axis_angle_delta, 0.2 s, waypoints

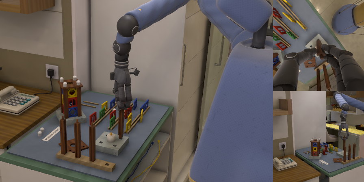R 636 -81 209, -3 4 -100, -86 50 5, 9, tips 0 -16 174, 15 17 177, -15 16 177. Base. Camera -287 1128 930, 53 -75 -39, -81 -58 4

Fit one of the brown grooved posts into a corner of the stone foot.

position: 0.0 -0.1 -0.2; rotation: 0.76 -0.52 -0.39 0.1; gripper: 0.0; thumb: 0.0 1.9 -0.9; index: 0.0 -1.6 -0.7; middle: 0.0 -1.6 -0.7
base: 0.0 0.0 0.0
